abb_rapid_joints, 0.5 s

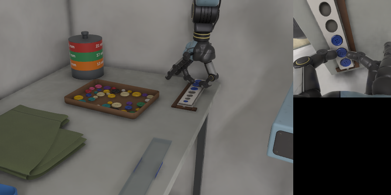R joints 2 31 -29 127 35 27 -47, 519 -235 19, 3 -1 -100, 98 -20 4, 22, tips 0 -25 158, 30 115 164, 0 21 160, -30 118 163. Torso joints 436. Base. Camera 107 836 479, 46 -78 -42, -86 -51 0
MoveAbsJ [2.2,31.4,-29.3,127.2,34.9,26.9,-47.4], vmax, fine, tool0;
g_MoveTo 21.8;
Set_thumb [0.0,-24.6,157.5];
Set_index [30.3,115.5,164.4];
Set_middle [0.0,20.6,159.6];
Set_ring [-30.3,118.1,162.8];
Set_torso [436.5];
Set_base [0.0,0.0,0.0];

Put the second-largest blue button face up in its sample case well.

MoveAbsJ [1.7,30.8,-29.9,127.2,34.2,27.6,-46.8], vmax, fine, tool0;
g_MoveTo 24.3;
Set_thumb [0.0,-25.6,157.5];
Set_index [30.3,115.8,163.9];
Set_middle [0.0,21.6,159.6];
Set_ring [-30.3,118.5,162.8];
